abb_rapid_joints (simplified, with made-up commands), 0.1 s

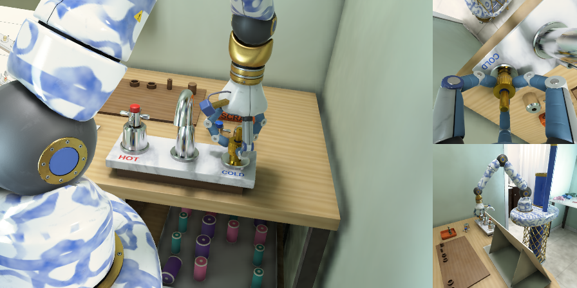R joints 39 32 15 112 -13 37 -35, 444 -194 926, 1 0 -100, 95 32 1, 30, tips 0 -24 131, 19 11 132, -20 11 132. Torso joints 583. Base. Camera -282 -191 1372, 85 4 -52, 11 -99 10
MoveAbsJ [38.7,31.6,14.6,112.3,-12.6,37.1,-34.7], v10, fine, tool0;
g_MoveTo 29.7;
Set_thumb [0.0,-23.8,131.4];
Set_index [18.9,11.4,132.2];
Set_middle [-19.8,11.3,132.4];
Set_torso [582.9];
Set_base [0.0,0.0,0.0];

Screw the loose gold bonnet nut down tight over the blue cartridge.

MoveAbsJ [43.6,32.7,20.6,112.1,-17.9,38.1,-52.7], v300, fine, tool0;
g_MoveTo 32.9;
Set_thumb [0.0,-26.2,131.3];
Set_index [20.0,12.0,132.0];
Set_middle [-20.2,11.1,132.2];
Set_base [0.1,0.1,0.0];
